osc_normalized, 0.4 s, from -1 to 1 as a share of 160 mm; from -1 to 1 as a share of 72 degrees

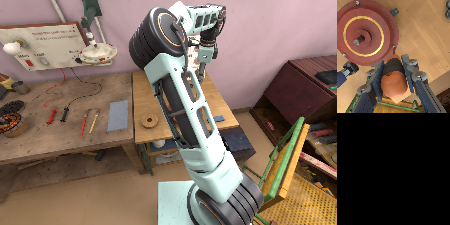R 560 -48 227, -1 0 -100, 97 -26 -1, 31. Base. Camera -4 132 670, 62 -2 -78, -4 -100 0

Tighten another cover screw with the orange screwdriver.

[-0.009, -0.009, -0.006, 0.002, 0.000, 0.702, 0.98, 0.000, 0.000, 0.000]
